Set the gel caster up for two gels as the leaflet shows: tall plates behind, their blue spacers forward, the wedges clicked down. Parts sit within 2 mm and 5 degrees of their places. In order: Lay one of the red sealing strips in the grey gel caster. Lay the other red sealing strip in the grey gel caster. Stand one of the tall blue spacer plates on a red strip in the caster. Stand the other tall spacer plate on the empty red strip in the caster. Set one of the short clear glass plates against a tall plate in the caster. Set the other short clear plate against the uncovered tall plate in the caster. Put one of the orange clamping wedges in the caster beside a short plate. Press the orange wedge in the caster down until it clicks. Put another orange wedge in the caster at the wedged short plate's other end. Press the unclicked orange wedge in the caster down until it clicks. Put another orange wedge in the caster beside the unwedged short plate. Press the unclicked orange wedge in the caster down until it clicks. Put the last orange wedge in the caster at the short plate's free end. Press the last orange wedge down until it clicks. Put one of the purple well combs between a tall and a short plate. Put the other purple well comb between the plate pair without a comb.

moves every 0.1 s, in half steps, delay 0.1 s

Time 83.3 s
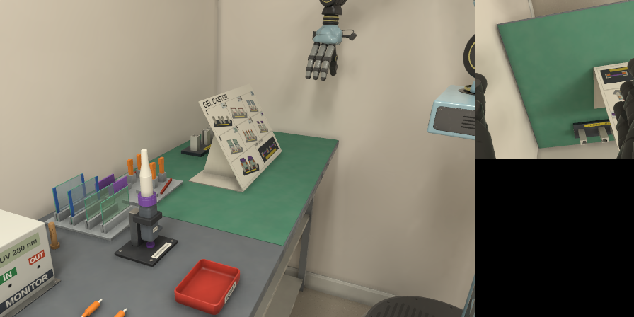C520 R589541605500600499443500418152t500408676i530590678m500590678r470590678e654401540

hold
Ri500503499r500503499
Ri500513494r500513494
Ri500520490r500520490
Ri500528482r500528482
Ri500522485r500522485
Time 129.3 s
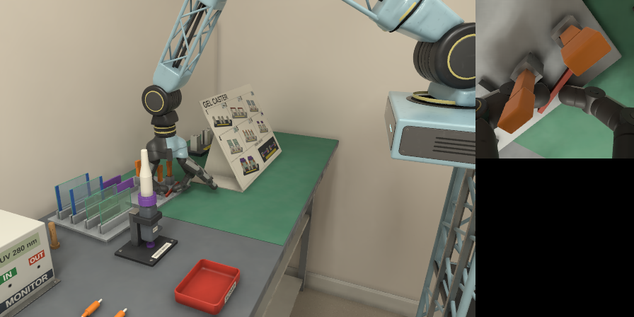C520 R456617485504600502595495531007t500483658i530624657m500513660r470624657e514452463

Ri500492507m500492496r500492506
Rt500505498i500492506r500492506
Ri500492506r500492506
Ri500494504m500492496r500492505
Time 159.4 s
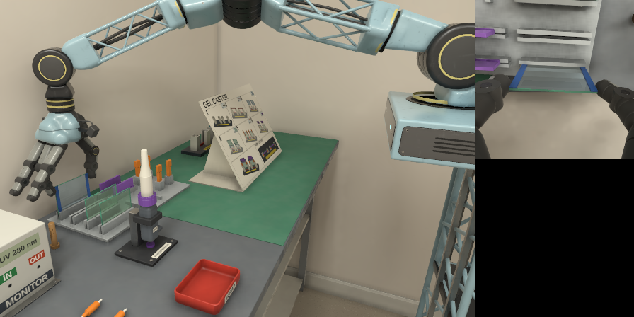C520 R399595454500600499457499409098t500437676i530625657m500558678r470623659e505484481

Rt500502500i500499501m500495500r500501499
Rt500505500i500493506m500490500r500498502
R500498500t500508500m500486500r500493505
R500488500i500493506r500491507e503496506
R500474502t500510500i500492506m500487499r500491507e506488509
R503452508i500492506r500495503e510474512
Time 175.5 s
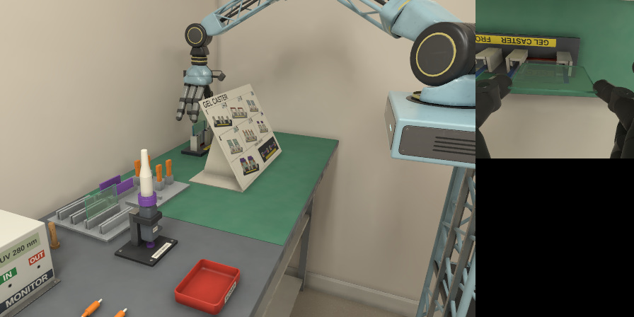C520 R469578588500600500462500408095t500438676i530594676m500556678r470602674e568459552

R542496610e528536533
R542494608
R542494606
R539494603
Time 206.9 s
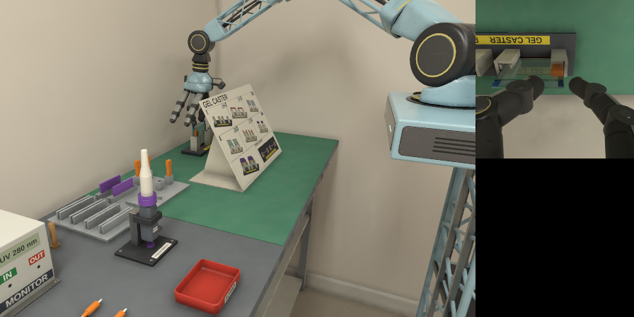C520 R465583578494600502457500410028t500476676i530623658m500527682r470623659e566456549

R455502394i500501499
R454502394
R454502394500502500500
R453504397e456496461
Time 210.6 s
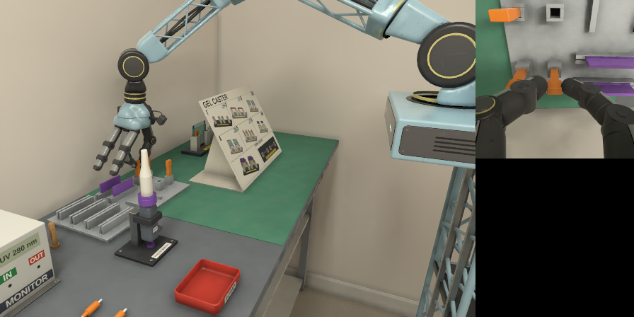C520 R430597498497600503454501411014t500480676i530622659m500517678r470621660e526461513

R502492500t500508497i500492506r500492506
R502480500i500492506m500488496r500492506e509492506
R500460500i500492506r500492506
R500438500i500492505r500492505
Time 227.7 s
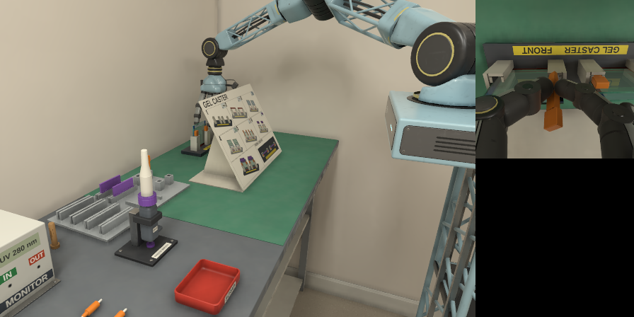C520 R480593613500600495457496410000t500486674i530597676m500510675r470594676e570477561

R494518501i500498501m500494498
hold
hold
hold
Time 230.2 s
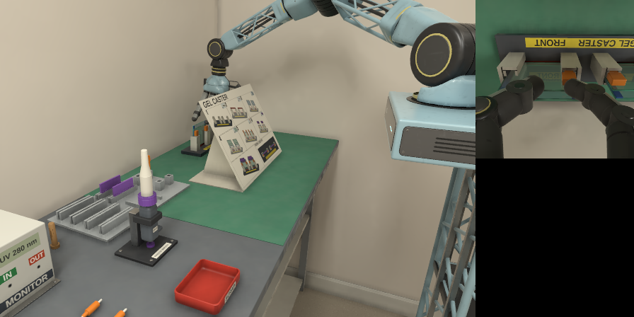C520 R481591618493600503457499410022t500476676i530623659m500521676r470621660e575474562

R501540504t500505498i500499501m500495500r500500499
R501538506t500508498i500495504m500491500r500495504
Ri500492507r500493506
Rt500506498i500491507r500494505
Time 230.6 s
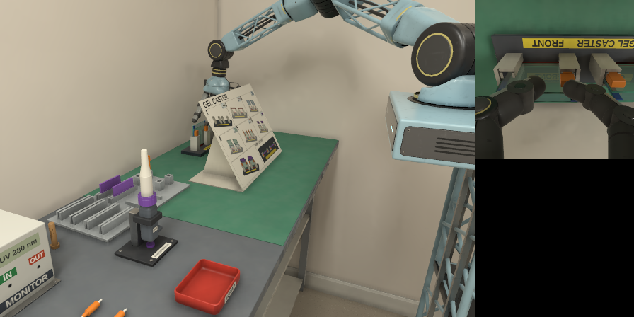C520 R481592617492600502457498410018t500478675i530619662m500519673r470616664e575474562

R502534510504500497500i500492506m500493501r500495503
Ri500492505r500495503
hold
R502530510i500495503
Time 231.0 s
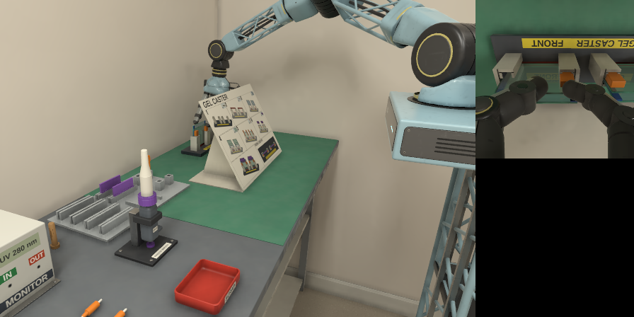C520 R481593617492600502457498410016t500480674i530609669m500519673r470605672e575474562

R502514510i500493504r500504497
R501490508
R499452504i500494503
R492416489i500496502m500496500e507450484
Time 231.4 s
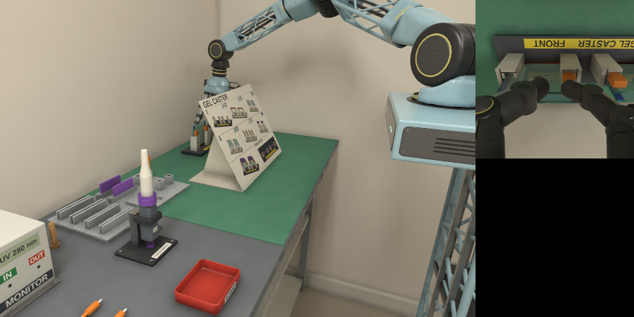C520 R481591619493600502457499410008t500483673i530602673m500514674r470602674e576472561

R482414455t500493503i500523483m500509504r500523483
R470444424i500523485r500525481
R465478421500502498500t500494502r500521484
R479494453i500509493r500508493
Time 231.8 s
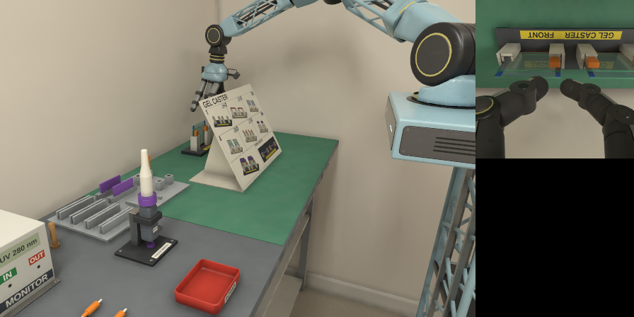C520 R478578611493600503457500410017t500479675i530616664m500519677r470617664e576462558

Rm500501500
hold
hold
hold
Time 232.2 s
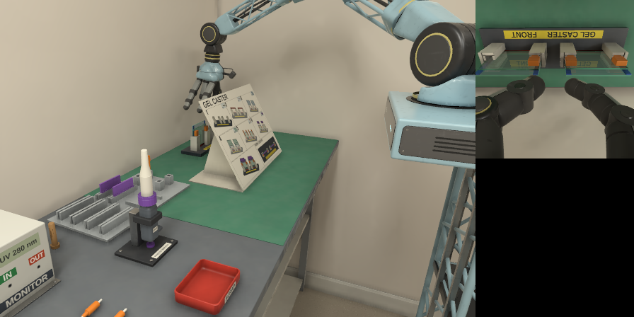C520 R475577605494600503456500410022t500476676i530625657m500522678r470625657e574460556

R496490491
R491482475
R478486445
R467502419
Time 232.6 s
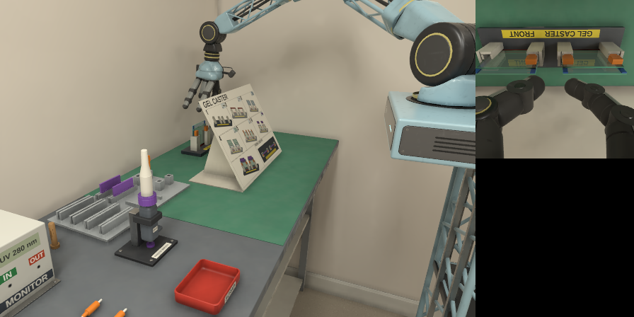C520 R475575603494600503456500410022t500476676i530625657m500522678r470625657e574458555

R458512404500502498500
R455512398
R457512396e464486470
R457512396e464488472
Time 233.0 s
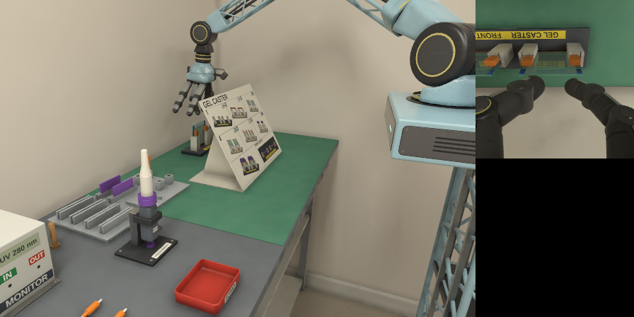C520 R466577583495600503455501411022t500476676i530625657m500522678r470625657e566453547

R457514396
R455512396498500500500
R457514396
R459512398498502498500
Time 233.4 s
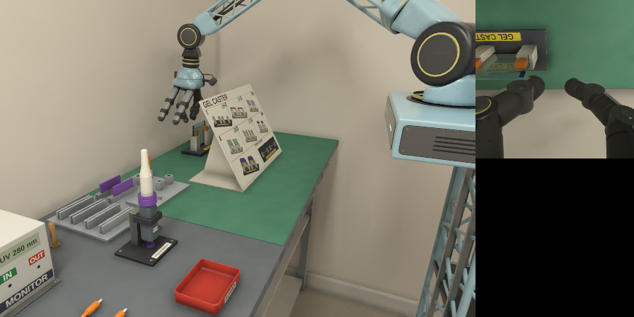C520 R457579562495600503455500411022t500476676i530625657m500522678r470625657e558450540

R457514396
R455512396e454504461
R455512396e455506463
R457512398e454506461
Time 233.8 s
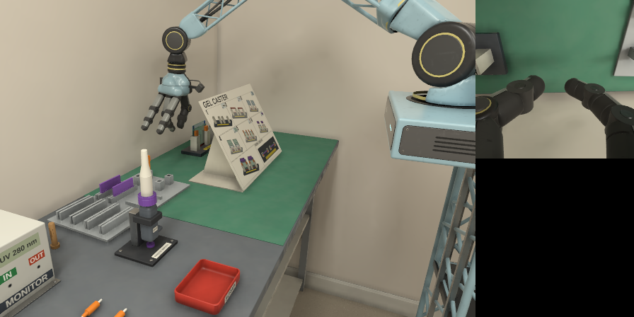C520 R450582544496600503454500411022t500476676i530625657m500522678r470625657e550450534

R455512396e451506456
R457514396500500498500e451510454
R458512400
R461512409498502500500
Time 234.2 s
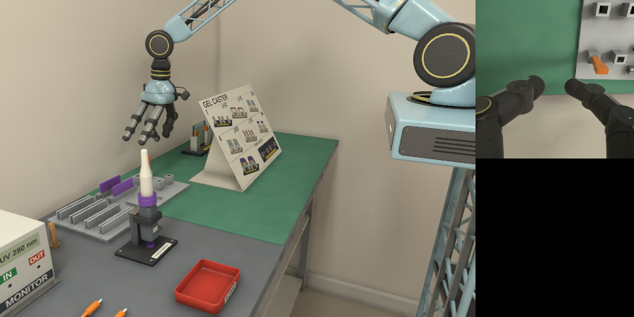C520 R440585520496600503454501411022t500476676i530625657m500522678r470625657e538452522

R472520434
R485524464
R494520489500500500500
hold
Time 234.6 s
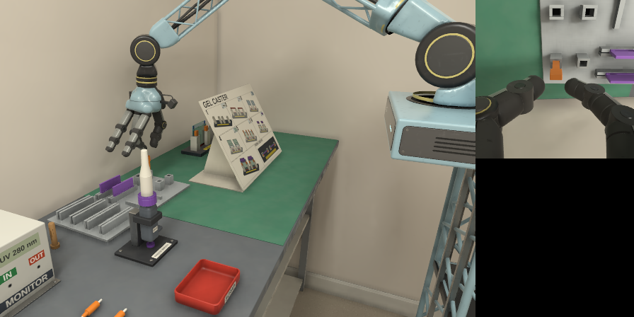C520 R435589509496600502453500412022t500476676i530625657m500522678r470625657e533455518

R500500500
hold
hold
R500516500
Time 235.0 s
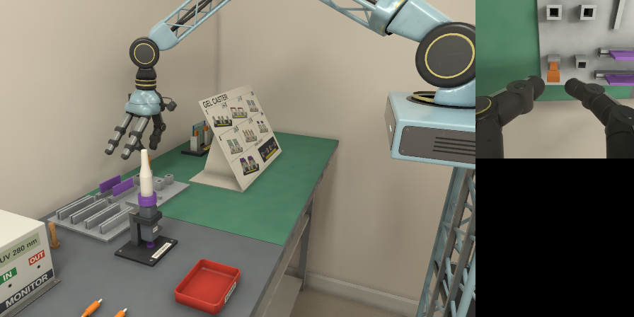C520 R435589509496600502453500412022t500476676i530625657m500522678r470625657e533455518

R500530500500498498500
R500540500
R500534502
R502520500
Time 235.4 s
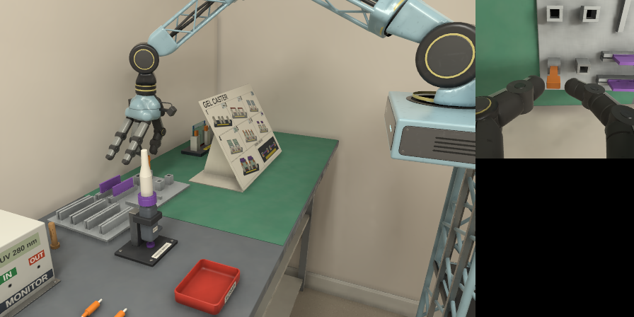C520 R435595509497600502454500411022t500476676i530625657m500522678r470625657e531459518

hold
R500500500
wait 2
Rt500503500m500496500
Rt500505500m500495500
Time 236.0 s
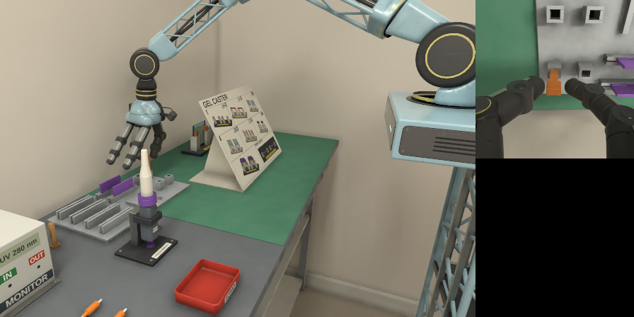C520 R435597509497600502454500411022t500476676i530625657m500521678r470625657e531459518

Rm500495500
Rt500505500m500495500
Rt500501500m500497499
Rt500503498i500498502m500493497r500498502
Rt500506497i500494506m500489495r500494506
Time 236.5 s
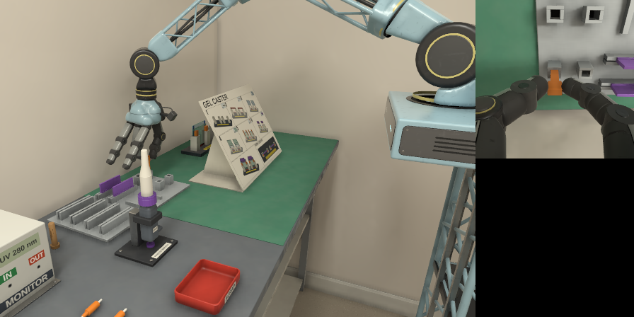C520 R435597509497600502454500411015t500480676i530625657m500518679r470625657e531459518

Rt500507497i500491508m500488495r500492507
R500494500t500508498i500492507r500492506
R500482500i500492506m500489496r500492506
R500460500i500492506r500492506
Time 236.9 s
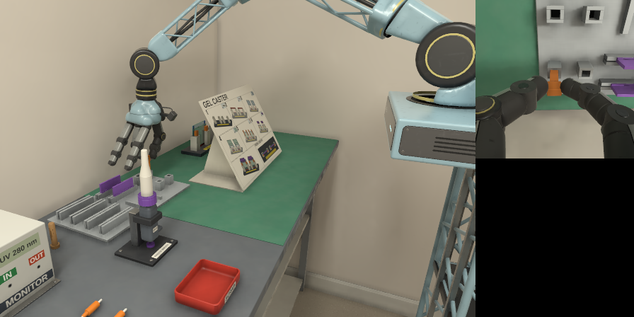C520 R435596509497600502454500411013t500480676i530617664m500517678r470616664e531459518

R500436500i500494504r500492505e523468502
R500412502t500507497i500498501r500492505
R503396508r500493504
R511402526i500502499r500492504
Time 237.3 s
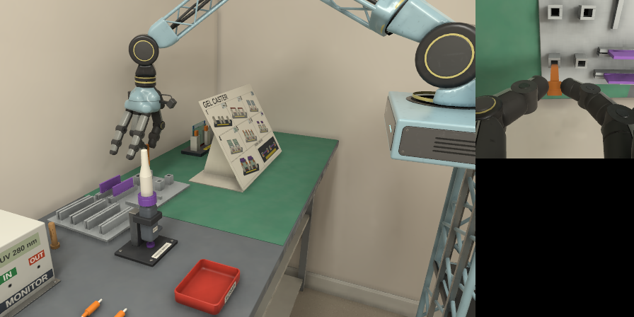C520 R435582509497600502454500411013t500481676i530605672m500517678r470607670e536450518

R525426559
R537460591r500493503
R544482606498498500500r500494503e550494552
R546496608e548502554
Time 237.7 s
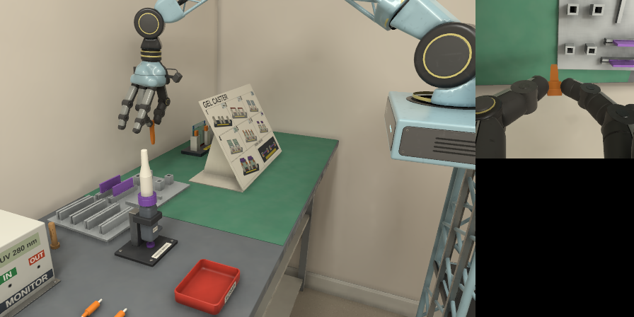C520 R440569522497600502454500411013t500481675i530606671m500517678r470599674e546444524

R548500609e546504553
R548500609e543506547
R548500609
R548500609502500498500
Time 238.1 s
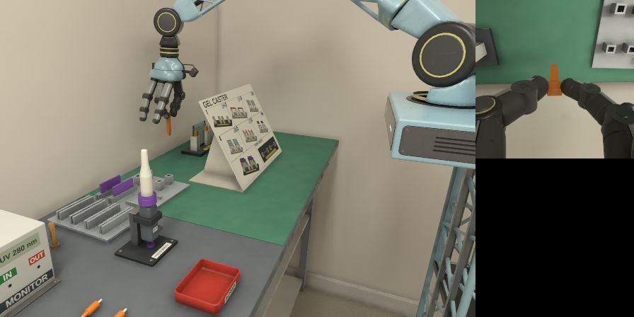C520 R450569543496600501455499411013t500481675i530607671m500517678r470595676e555445534

R548498609
R548500607
R548498609500498500500e544516543
R550498609e542520543
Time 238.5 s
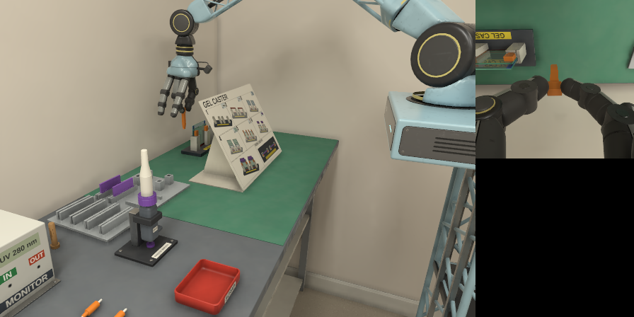C520 R459569565497600501455500410013t500481675i530607671m500517678r470595676e563448542

R550498609e540522542
R547500605
R548498607
R548500607
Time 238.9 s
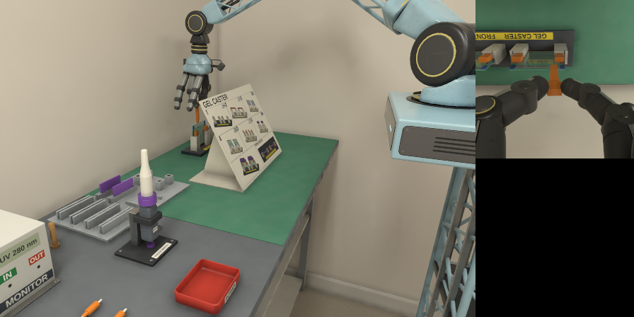C520 R468568585497600501456500410013t500481675i530607671m500517678r470595676e569451548

R548500609500498500500
R548498609
R548498607e524540534
R547500605502500500500e522544533
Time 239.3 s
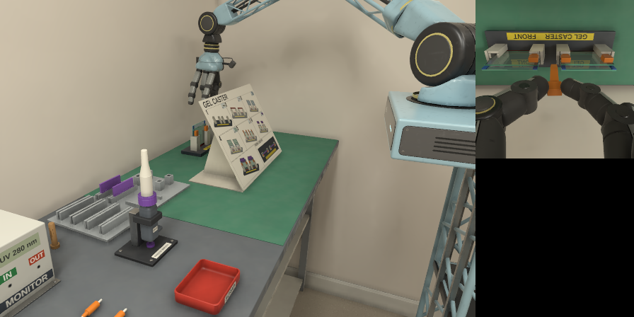C520 R479568609497600500457499410013t500481675i530607671m500517678r470595676e576459556

R547506601502498500500
R538516587
R525532560
R514542532
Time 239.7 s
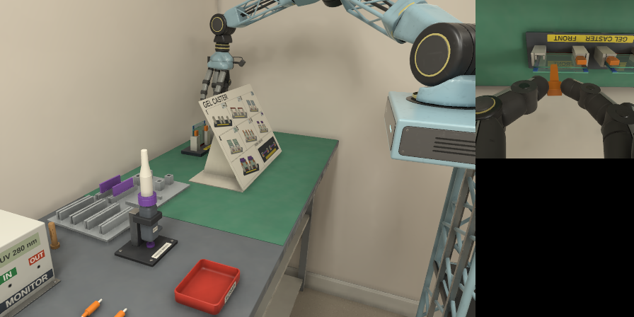C520 R487570628497600500458499409013t500481675i530607671m500517678r470595676e578469561

R507544515
R503532506
R500518500
hold
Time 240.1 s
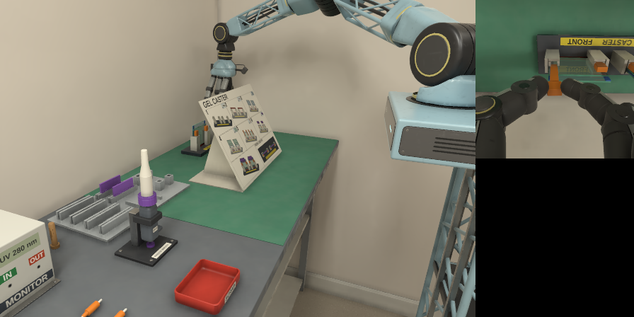C520 R488578632497600501458500409013t500481675i530607671m500517678r470595676e577473563

hold
R500498500
R500500500
R498510502498500500500
R496522503496502501500
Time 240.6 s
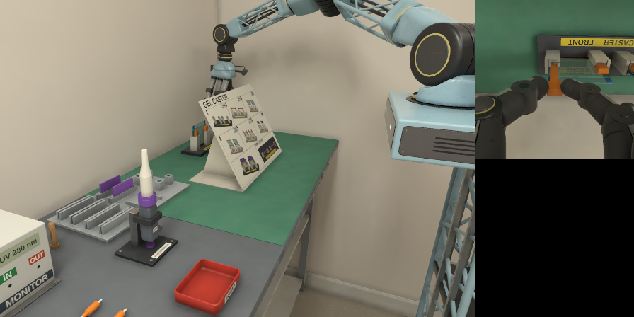C520 R488578631497600501458500409013t500481675i530607671m500517678r470595676e577474563

R496534503
R496540501
R500548498
R500554498
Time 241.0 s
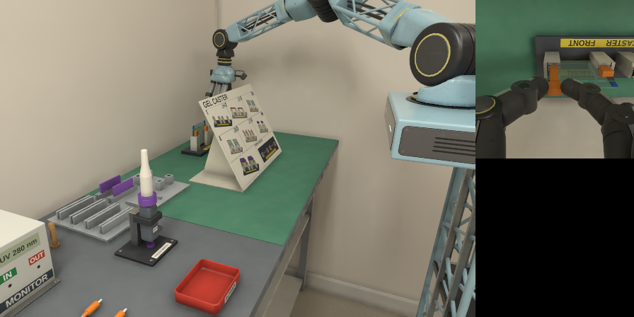C520 R488585632497600499457498410013t500481675i530607671m500517678r470595676e575479564

R500548502
R500534500
R502518500
hold
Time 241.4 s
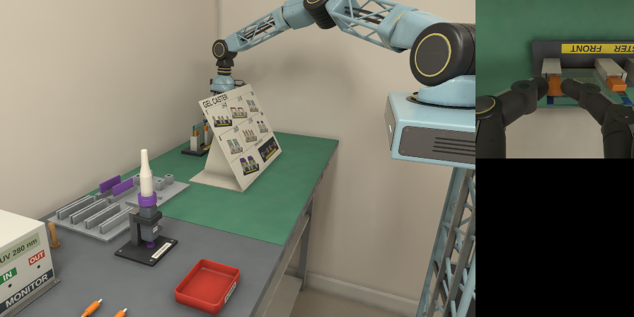C520 R488594632497600499457498410013t500481675i530607671m500517678r470595676e574483565

hold
hold
hold
Rt500503499i500501500m500494498
Rt500501500m500499500
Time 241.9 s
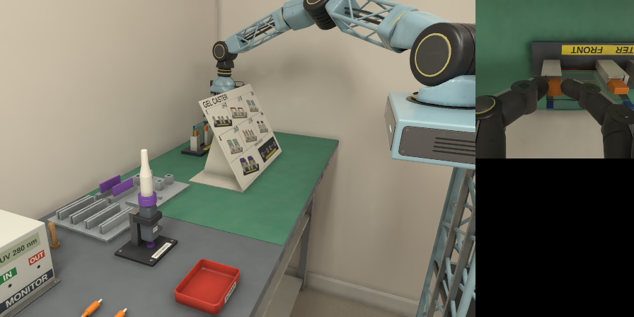C520 R488594632497600499457498410013t500481675i530607671m500517678r470595676e574483565

Rt500499500m500501500
hold
Rt500499500i500499501m500501500
Rt500498500i500500501
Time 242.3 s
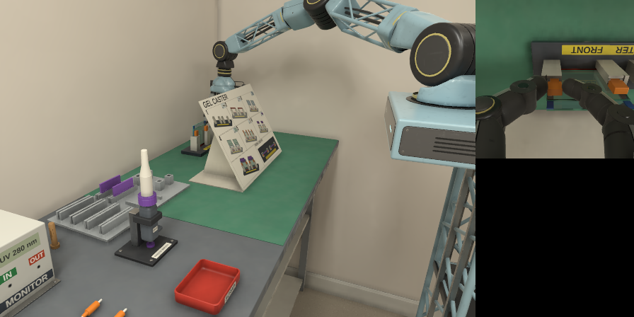C520 R488594632497600499457498410016t500480676i530607671m500519678r470595676e574483565

Rt500497500i500499501m500502500
hold
Ri500506496m500502500r500510495
Ri500512491r500517491
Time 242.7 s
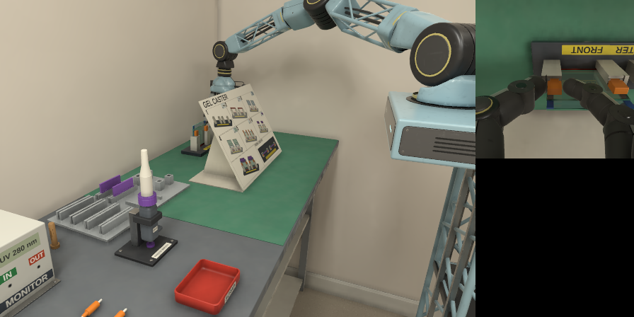C520 R488594632497600499457498410020t500477676i530607671m500520678r470595676e574483565

R502490500i500509493m500501500r500517490
R504474499r500516489
R508470509502500502500i500505496r500513490
R509480529507500505500r500511491
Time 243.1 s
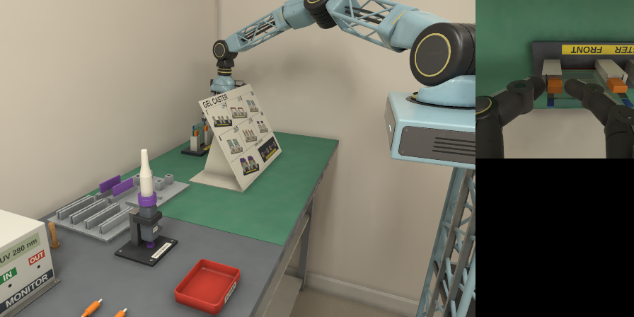C520 R488591632497600500457498410022t500476676i530612667m500521678r470615664e576480564

R510502535507500507500t500499500i500514488e520506511
R506518521i500512490
R503530506
R498534500i500505496r500501499
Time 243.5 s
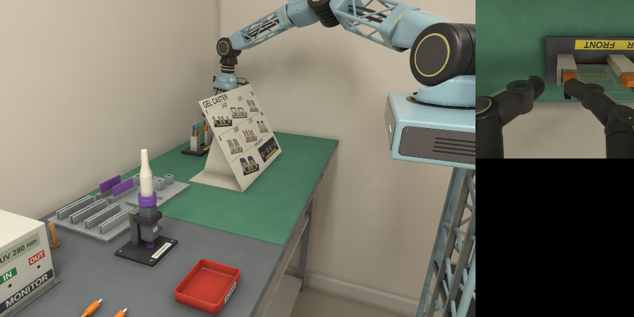C520 R490591637493600503457500410022t500476676i530622660m500521677r470624657e578482566

R500538502m500502502
R503536504m500504503
Rm500505505
hold
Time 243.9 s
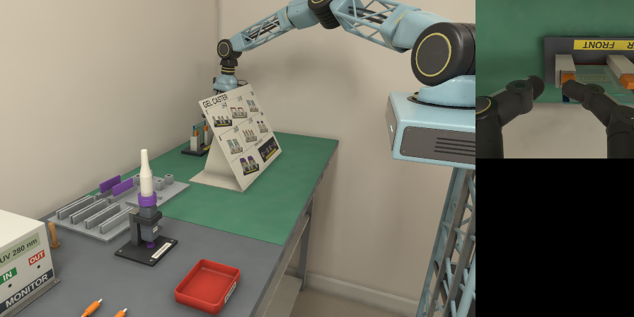C520 R489592636492600502457499410020t500476676i530625657m500519674r470624657e578483566

Rm500506506
R503528504t500496500m500511507
R503512504t500493500m500517507
R500488502t500490500m500523507
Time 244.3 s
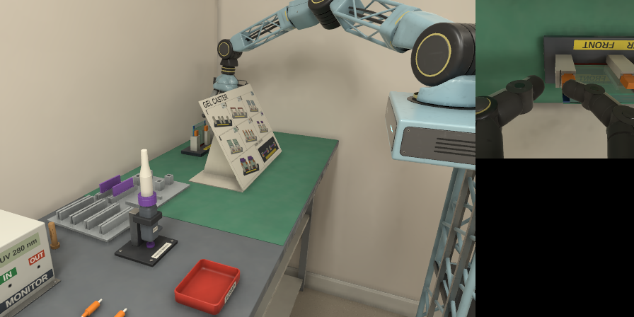C520 R489592637492600502457499410022t500474676i530625657m500520675r470625657e578483566

R497452492t500488500m500528505
R489422474t500488500m500530502
R477424443t500487500m500512498
R464458413t500488500m500503497e496438476
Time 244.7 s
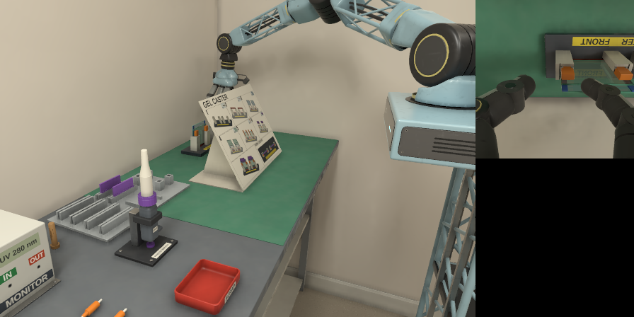C520 R489582634493600503457500410064t500462676i530625657m500549681r470625657e579472563

R454492394t500487500m500500498e488448476
R453504388498500498500t500487500m500504499e479458473
R455508388t500489500m500506500e473464472
R453512387498500498500e469472473
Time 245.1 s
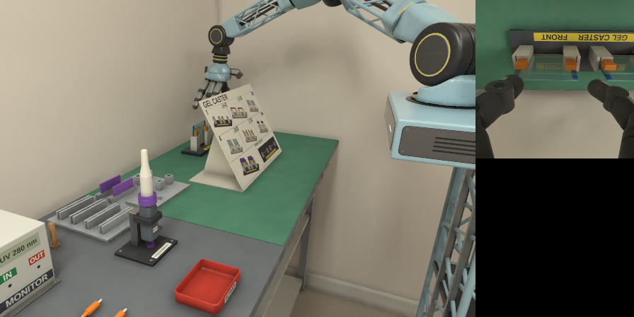C520 R480579613494600503457500410081t500447676i530625657m500552678r470625657e575463557

R454510390e466472472
R453510389498500498500e464476470
R454508390e462480468
R453510389498500498500e459482467
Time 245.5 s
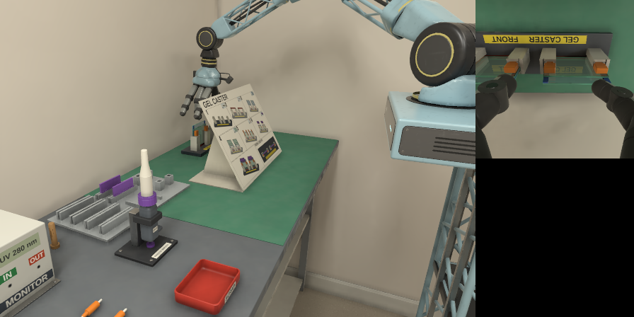C520 R472581594495600503457500410089t500443676i530625657m500555679r470625657e570458553

R454510390e457484465
R453510389e457486465
R454512390498498498500e455492465
R454510390e453494464
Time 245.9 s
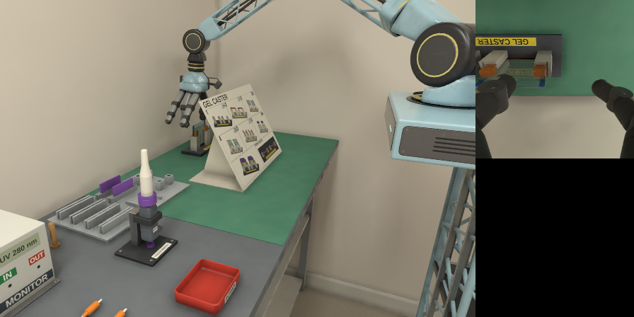C520 R461584569496600502457500410089t500443676i530625657m500555678r470625657e560454544

R454508390e452494460
R453508389500500498500e452496458
R453508389
R451510389
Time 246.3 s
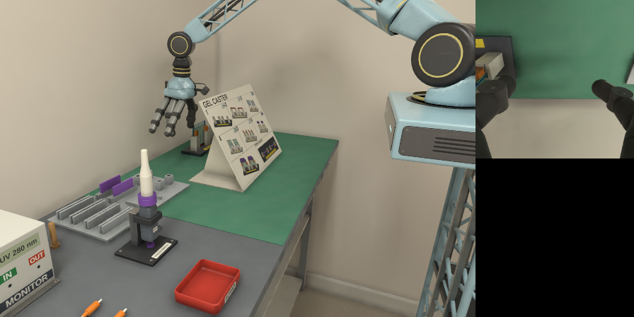C520 R452585546497600502457501410089t500443676i530625657m500555678r470625657e550453535

R453512389
R453510389498500498500
R454510390e451514456
R454510390
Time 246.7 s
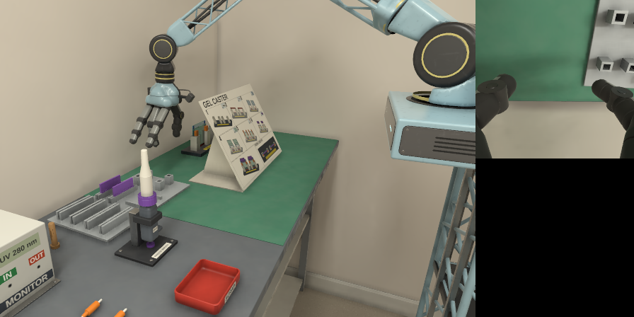C520 R443588524498600501457500410089t500443676i530625657m500555678r470625657e539454525

R454510390498498500500
R453508389
R453510389
R454512390500500498500e449524444
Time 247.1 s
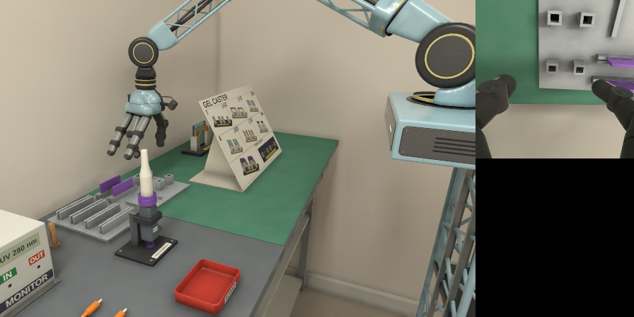C520 R434590502499600500458500409089t500442676i530625657m500555678r470625657e529457514

R454510392e452528446
R458510400
R468518426
R482522457498500500500
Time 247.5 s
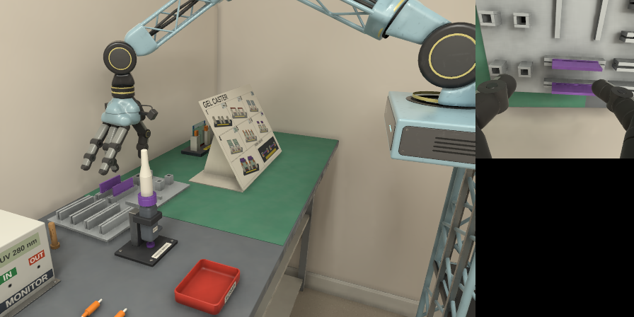C520 R425592481500600501458500409089t500442676i530625657m500555678r470625657e520462503

R493520485
hold
hold
hold
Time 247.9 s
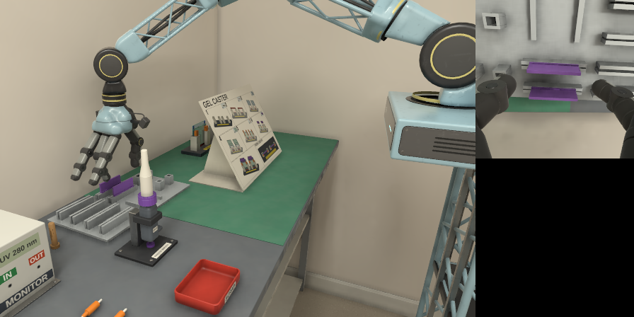C520 R423595477500600500458500409089t500442676i530625657m500555678r470625657e519464502

hold
hold
R500510500
R500524500
